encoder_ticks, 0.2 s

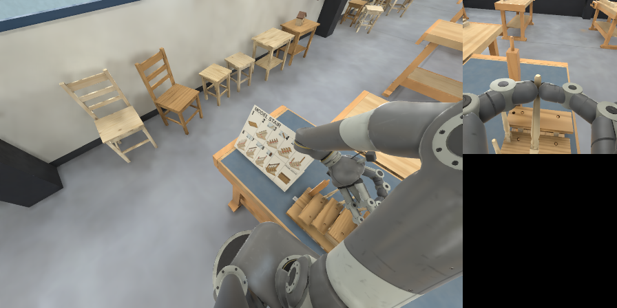R joints -9 20 23 129 -105 130 -160, 390 -72 387, -8 -98 -19, -100 8 0, 0, tips 0 -15 158, 30 100 173, 0 8 159, -30 109 170. Torso joints 870. Base. Camera -6 200 866, 42 33 -84, 62 -78 0
1950,2276,2308,3517,853,3529,227,0,0,-15,158,30,100,173,0,8,159,-30,109,170,870,0,0,2048

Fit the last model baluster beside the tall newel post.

1942,2304,2260,3571,790,3561,262,0,0,-12,156,30,100,173,0,5,157,-30,110,169,870,0,0,2048
